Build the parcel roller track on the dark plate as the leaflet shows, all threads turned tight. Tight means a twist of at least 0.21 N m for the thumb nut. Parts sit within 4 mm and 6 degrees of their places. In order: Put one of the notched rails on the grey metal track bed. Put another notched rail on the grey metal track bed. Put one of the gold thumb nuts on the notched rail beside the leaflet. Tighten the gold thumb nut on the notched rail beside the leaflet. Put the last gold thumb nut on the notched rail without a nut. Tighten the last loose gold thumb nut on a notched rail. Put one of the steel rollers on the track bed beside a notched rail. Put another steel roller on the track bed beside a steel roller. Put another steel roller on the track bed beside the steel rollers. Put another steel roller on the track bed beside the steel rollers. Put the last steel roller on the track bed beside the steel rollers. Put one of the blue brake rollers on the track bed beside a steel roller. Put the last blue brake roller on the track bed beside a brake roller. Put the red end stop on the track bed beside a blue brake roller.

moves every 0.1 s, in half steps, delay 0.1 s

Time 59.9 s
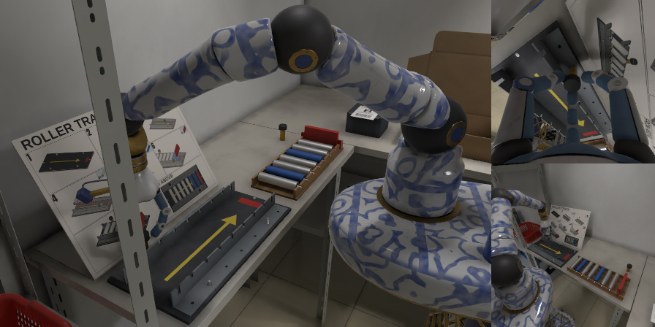C527 R448622414500600496492504600032t500475646i520512646m478511646e520527401

R500500500499396504500t500499501
R500498500499396504500i501500500
R502500501500394503500
R500500500500394503500
R500498500499394504500
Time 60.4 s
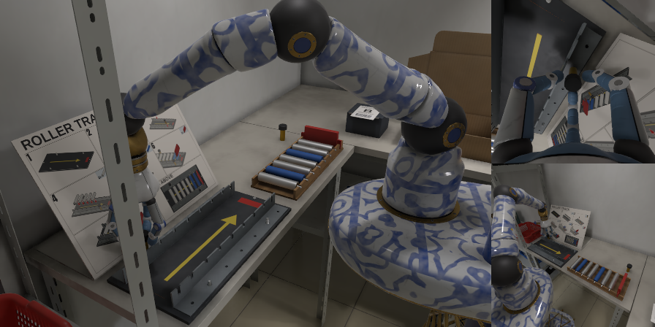C527 R448622414500600496412502547034t500475647i522512646m478512646e520524408

R500498500499396504500
R500500500499394504500
R500500500499396504500e497496520
R502500501499396504500
R501500498500396503500
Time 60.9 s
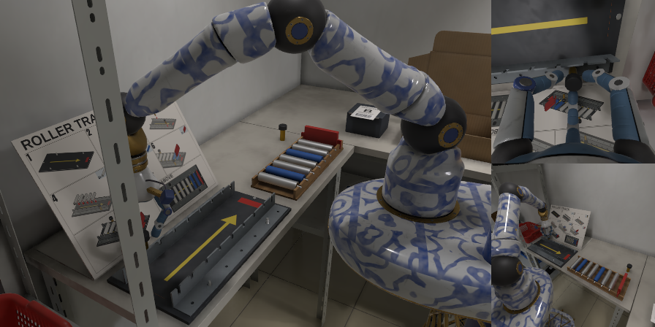C527 R448622414500600496413498452034t500475647i522512646m478512646e519523415

R500500500500396503500
R500500500499396504500
R500498500499394504500
R502498501499394504500
R500500500499396504500
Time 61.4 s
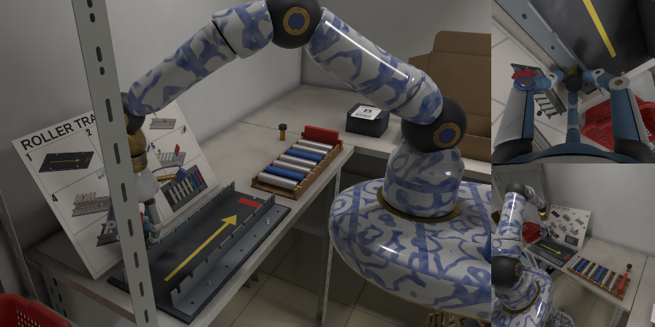C527 R448622414500600496493496400034t500475647i522512646m478512646e519522422

R500500500499396504500
R500500500499394504500
R500500500499394504500t500503500i498499500m502499500e498502522
R501500498499394504500t500505500i496498500m504498500
R503500500499404504500t500506500m504498500
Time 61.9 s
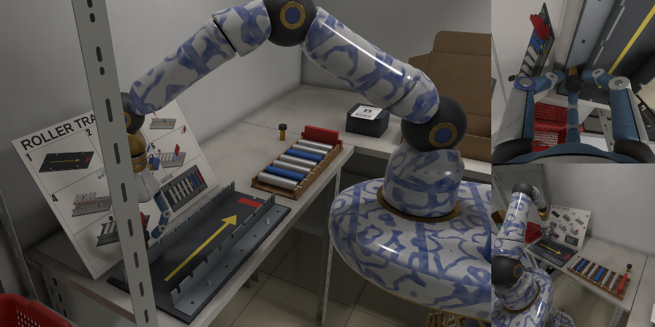C527 R448622414501600496580497440033t500476647i521512646m479512647e518523430

R502500501500440503500t500506500i496498500m504498500
R500500500499478502500t500503500i496498500m504498500
R500500500t500500499i496498500m500500499
Rt500504498i497498498m504498498
R500500500500508500500t500509496i492495495m510495495
